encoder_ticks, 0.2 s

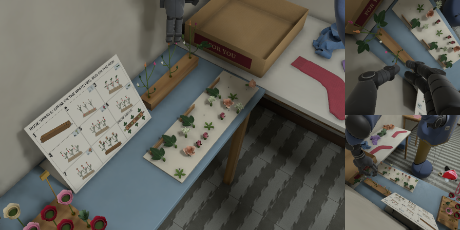R joints 6 125 -45 72 -60 45 -5, 353 -1079 289, 6 0 -100, 27 96 1, 11, tips 0 -17 177, 15 16 178, -15 16 178. Torso joints 622. Base. Camera 730 -60 1183, -22 -58 -78, -94 35 0
2113,3472,1534,2866,1369,2564,1993,11,0,-17,177,15,16,178,-15,16,178,622,0,0,2048

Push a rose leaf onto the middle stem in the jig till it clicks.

2117,3497,1540,2949,1402,2556,1910,11,0,-17,177,15,16,178,-15,16,178,622,0,0,2048
